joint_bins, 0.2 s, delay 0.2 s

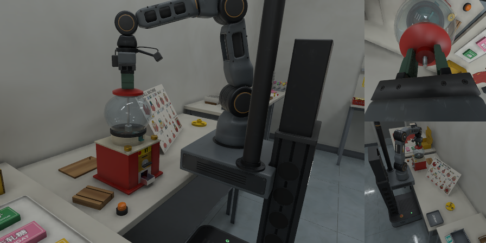R joints -43 6 102 0 72 0, 352 274 347, 0 -1 -100, -69 73 0, 35. Torso joints 475. Base. Camera -221 855 464, 50 -82 -29, -85 -53 5

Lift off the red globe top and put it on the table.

128 126 116 128 142 128 0 128 128 128 128
